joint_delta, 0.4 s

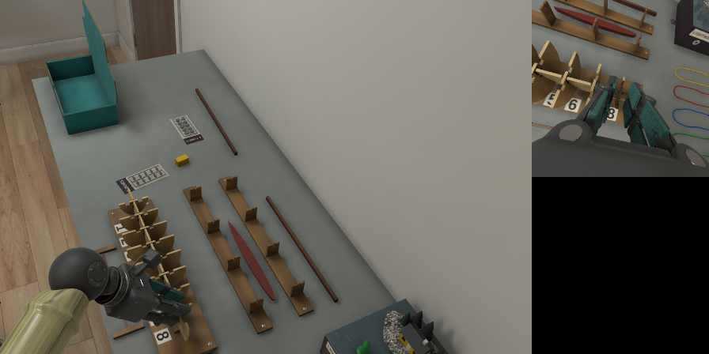R joints 143 100 32 134 51 68 54, 587 -492 103, 59 -11 -80, -18 -98 0, 22. Torso joints 585. Camera 374 -966 948, 47 55 -69, 80 -59 8

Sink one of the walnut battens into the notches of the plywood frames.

R507496513501518511494501
